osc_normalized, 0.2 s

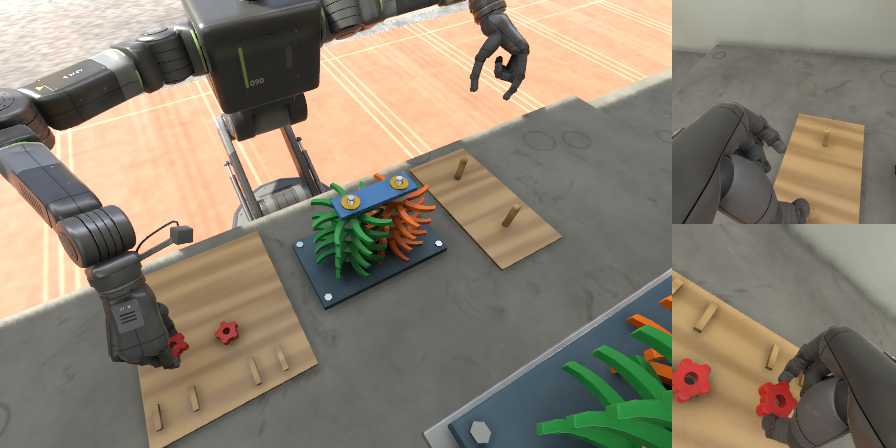R 629 -393 61, 0 0 -100, 99 -10 0, 18, tips 15 23 124, 15 69 125, 6 44 67, -10 40 59, -21 40 54. L 486 351 235, 29 -41 -87, -81 -58 0, 33, tips 15 -14 124, 15 -80 125, 7 -43 74, -10 -40 66, -21 -39 60. Base. Camera 905 -223 626, -54 26 -80, 46 89 -1

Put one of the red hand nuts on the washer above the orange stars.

[-0.012, 0.216, 0.152, 0.001, -0.001, 0.121, 0.93, 0.000, 0.000, 0.000, 0.000, 0.000, 0.000, 0.000, 0.000, -0.006, 0.000, 0.000, 0.000, -0.002, 0.006, -0.009, 0.000, 0.000, 0.000, 0.000, 0.000, 0.000, 0.31, 0.000, 0.000, 0.000, 0.000, 0.000, 0.000, 0.000, 0.000, 0.000, 0.000, 0.000, 0.000, 0.000, 0.000, 0.000, 0.000, 0.000, 0.000]
